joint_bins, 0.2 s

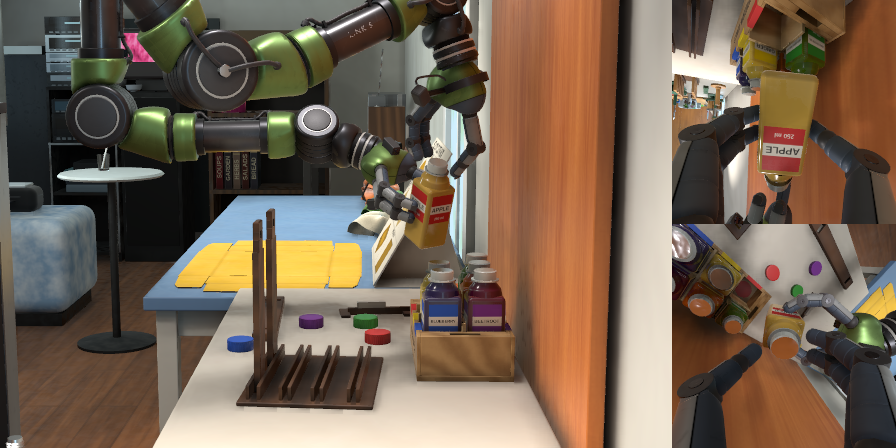R joints -27 31 83 -14 -98 -112, 591 69 281, -17 37 -91, -72 59 37, 45, tips 0 -32 145, 12 31 147, -12 31 146. L joints 3 -9 100 41 -26 -156, 573 108 205, 48 -75 -47, 86 51 6, 41, tips 0 29 144, 12 -29 146, -12 -29 146. Torso joints 771. Base. Camera 475 -1487 425, -2 99 -15, 100 2 0

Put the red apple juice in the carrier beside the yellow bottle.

128 128 128 128 128 128 92 128 128 128 128 128 128 128 128 128 128 128 128 128 128 128 52 128 128 128 128 128 128 128 128 128 128 128 128 128
